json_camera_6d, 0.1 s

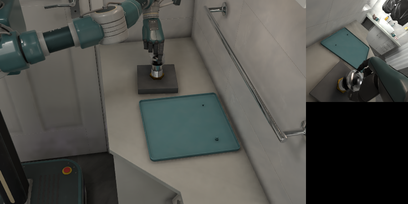R 16 -179 1310, -1 74 68, 17 67 -72, 38, tips 15 11 124, 15 83 125, 6 45 63, -10 43 56, -22 42 51. Base. Camera 879, 1 -74 -67
{"arm": {"position": [0.016, -0.179, 1.310], "rotation": [0.985, -0.113, 0.131, 0.173, 0.667, -0.724], "gripper": 0.038, "thumb": [0.015, 0.011, 0.124], "index": [0.015, 0.083, 0.125], "middle": [0.006, 0.045, 0.063], "ring": [-0.010, 0.043, 0.056], "little": [-0.022, 0.042, 0.051]}, "base": [0.000, 0.000, 0.000]}

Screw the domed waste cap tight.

{"arm": {"position": [0.016, -0.179, 1.310], "rotation": [0.834, -0.368, 0.411, 0.551, 0.569, -0.610], "gripper": 0.042, "thumb": [0.015, 0.007, 0.124], "index": [0.015, 0.085, 0.125], "middle": [0.006, 0.044, 0.064], "ring": [-0.010, 0.043, 0.056], "little": [-0.021, 0.041, 0.051]}, "base": [0.000, 0.000, 0.000]}
